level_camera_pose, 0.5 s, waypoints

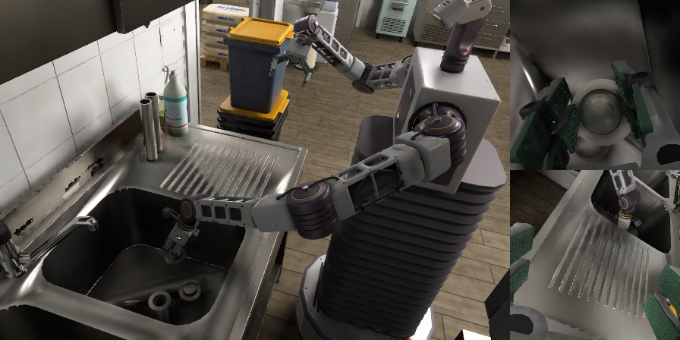R 154 528 1255, -29 58 -76, -96 -23 18, 112. L -218 964 823, -41 91 8, 20 0 98, 45. Camera 1677, 4 60 80, 100 -7 0
R538632564471558424404477518112 L446741456459591508520500598045

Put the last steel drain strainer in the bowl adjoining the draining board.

L447764456462592510526500597035
